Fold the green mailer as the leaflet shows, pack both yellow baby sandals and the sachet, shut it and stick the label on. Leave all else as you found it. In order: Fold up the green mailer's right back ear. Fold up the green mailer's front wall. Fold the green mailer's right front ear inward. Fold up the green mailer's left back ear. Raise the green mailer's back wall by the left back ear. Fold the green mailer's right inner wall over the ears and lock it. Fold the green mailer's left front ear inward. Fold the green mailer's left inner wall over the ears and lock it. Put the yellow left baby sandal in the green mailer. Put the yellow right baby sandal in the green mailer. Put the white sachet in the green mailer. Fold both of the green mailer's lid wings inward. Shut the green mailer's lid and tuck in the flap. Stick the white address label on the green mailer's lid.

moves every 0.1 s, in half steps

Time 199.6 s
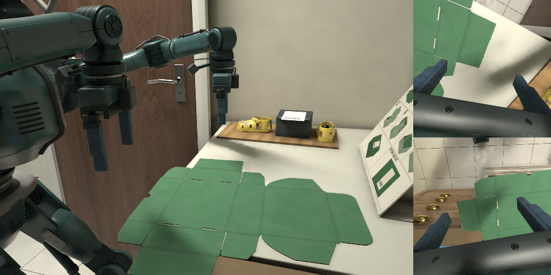C519 R455554378499600500511500599110e416510316 L508562463500600500512500599110e457518517

hold
R500494500 L500494500
R500480500e500482500 L500480500e500482500
R500464500e500464500 L500462500e500464500
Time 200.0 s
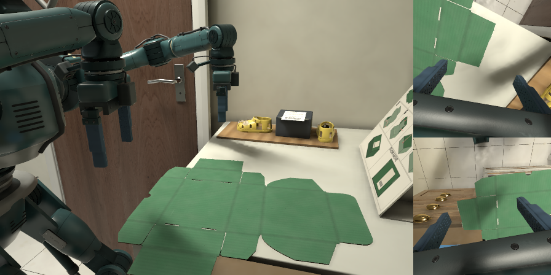C519 R455551378499600500511500599110e416509316 L509559463500600500512500599110e457517517

R500452500e500452500 L500450500e500452500
R500450500e500452500 L500450500e500452500
R500454500e500454500 L500456498e500454500
R500466500e500460500 L500468500e500460502
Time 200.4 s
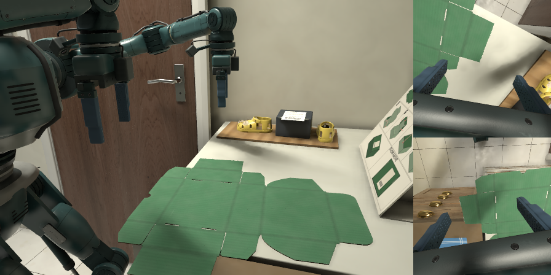C519 R455541378499600500511500599110e416499316 L508549463500600500512500599110e457507517

L500486500
hold
hold
hold
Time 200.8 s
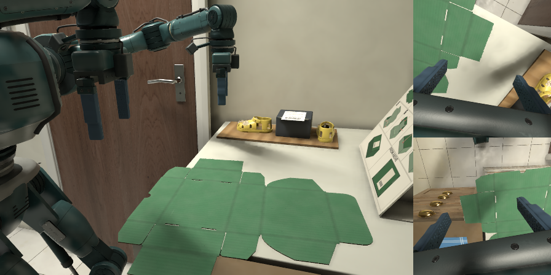C519 R455541378499600500511500599110e416497316 L509548463500600500512500599110e457505517

hold
hold
B500495495
B500487487
B500479478
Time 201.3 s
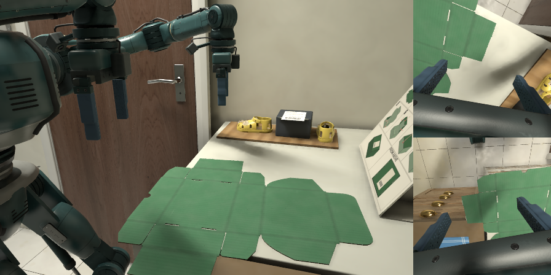C519 R454540375499600499512501599110e414497313 L509548460500600500513500599110e458505514

B500473472
B501470470
B501472472
B500478478
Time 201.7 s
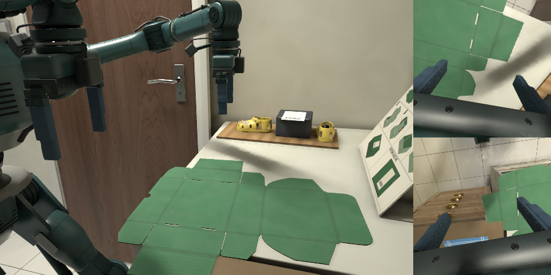C519 R448541356499600500520500598110e402497298 L509548436500600500521500598110e463505494

B500486485
hold
hold
hold
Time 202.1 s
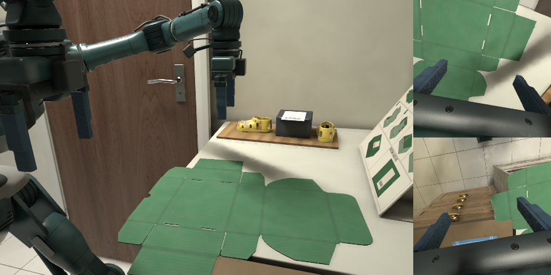C519 R445541351499600500523500597110e398497294 L509548429500600500524500597110e464505488

hold
hold
hold
hold
hold
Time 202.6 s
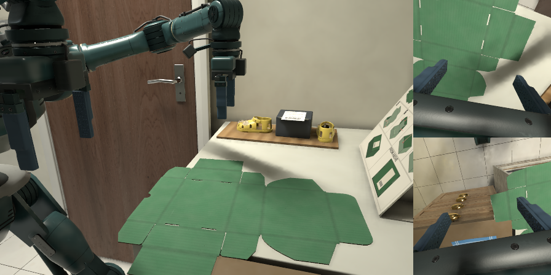C519 R445540351499600500523500597110e398497294 L509548429500600500524500597110e464505488

L502500498500502498500
L507498494501508494500
L514498489499516486500
L519496482500524480500
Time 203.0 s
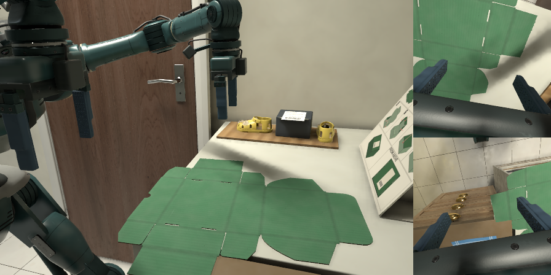C519 R445540351499600500523500597110e398497294 L510548428505600500529499596110e464505488

L524492477501532473500
L531486469503540465500e496486501
L533482461504550458500e495484503
L533476451507560454500e494482501
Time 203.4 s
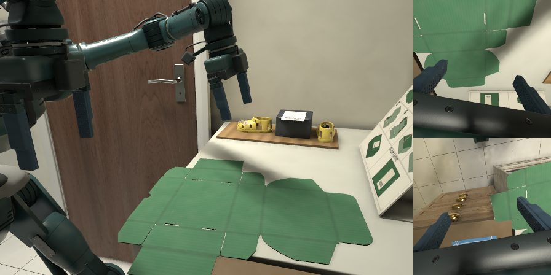C519 R445540351499600500523500597110e398497294 L516545422527596497553488584110e464502488

L535470440510568447500
L533464430511574443500
L529468423512576438500
L525476422512574438500
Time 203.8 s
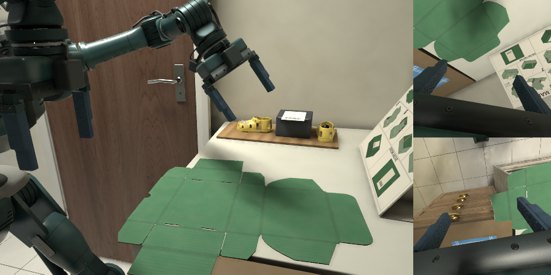C519 R445540351499600500523500597110e398497294 L522539407558579481576456547110e463501488

L521490420512570440500
L516502425509566441500
L510512429507564444500e508552511
L503514434509562441500e508560511
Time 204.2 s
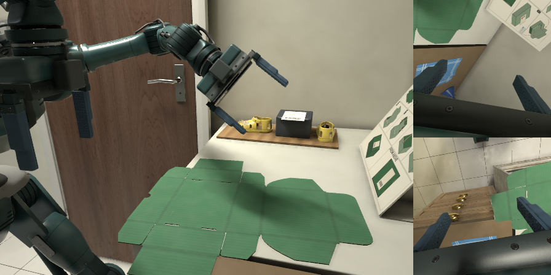C519 R445541351499600500523500597110e398497294 L525538392570554453563423507110e465508489

L495502436511564434500e506562511
L484480440515566422500e501552516
L476458450520566408500e498542519
L465446458528566394500e497536517
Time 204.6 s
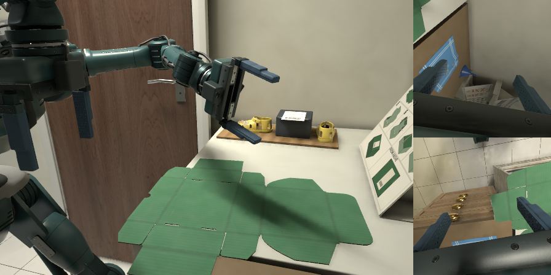C519 R445541351499600500523500597110e398497294 L522535379562523425510403478110e465518492

L457442470534564385500e496528519
L445454479537560378500
L436476488540558374500
L433504499542556375500
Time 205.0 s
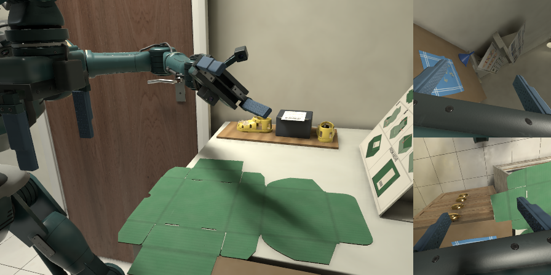C519 R445541351499600500523500597110e398496294 L512526374533502406424441472110e464523496

L435526511543554377500
L439552522543554381500
L447570533543554389500
L460584545543552398500
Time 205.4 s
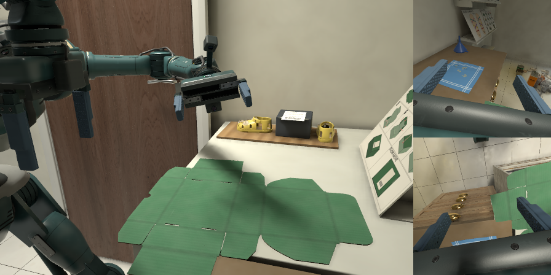C519 R445540351499600500523500597110e398496294 L499535378501517401403526503110e463526499

L475594556544552403500
L483598567545554411500e494514511
L493596575546554423500e494512511
L502592581546550434500e494510511
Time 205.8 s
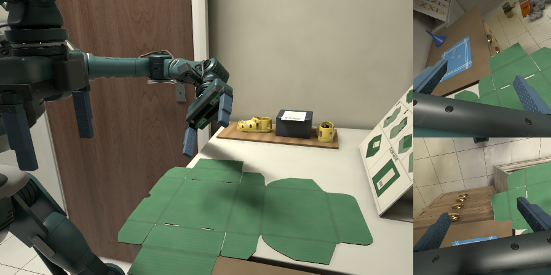C519 R445541351499600500523500597110e398497294 L495554392487550414446569548110e461529502

L511580584543548442500e494510509
L513572583539544451500e495510507
L515564583537540460500e495508507
L515552576534534469500e495506507
